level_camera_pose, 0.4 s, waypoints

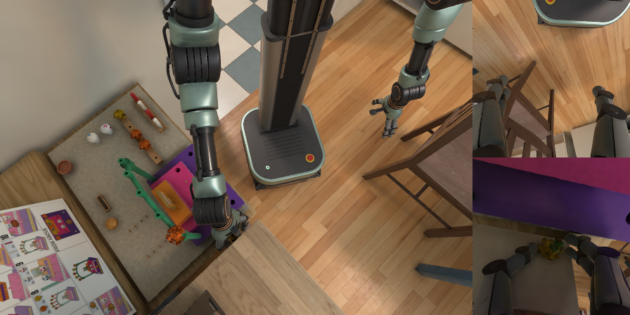R -60 789 9, 13 97 -22, 58 10 80, 42, tips 0 -30 146, 12 29 146, -12 29 147. L 523 968 459, 11 99 6, -20 -4 98, 126, tips 0 75 145, 12 -74 147, -12 -74 147. Base. Camera 1592, -6 95 30, 100 7 0
R485697252513597478558510580042t500500500i500500500m500500500 L631742365511599506480496598126t500500500i500500500m500500500 B500500500

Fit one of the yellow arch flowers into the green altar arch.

R485697252513597478559510580032t500506500i500496500m500495500
